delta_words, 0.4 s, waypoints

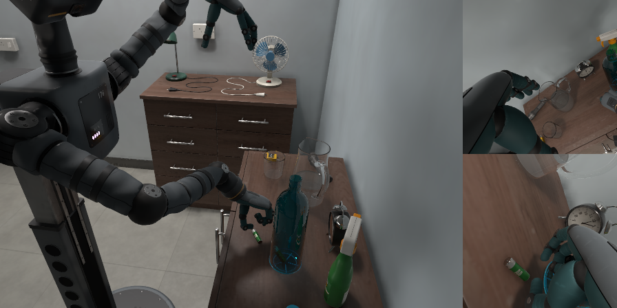R 79 670 676, 11 94 -33, 94 0 34, 15, tips 17 26 106, 17 68 108, 6 44 74, -10 40 66, -21 39 60. L -9 179 821, 0 100 0, -99 0 15, 96, tips 15 12 123, 21 -106 124, 4 -106 125, -13 -107 122, -28 -104 102. Camera 715, 0 52 85, 100 0 0

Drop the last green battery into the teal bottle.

R right 1 down 49 near 5 tipaway 0t500500500i501500500m500500499r500500500l500500500 L right 0 tipaway 0
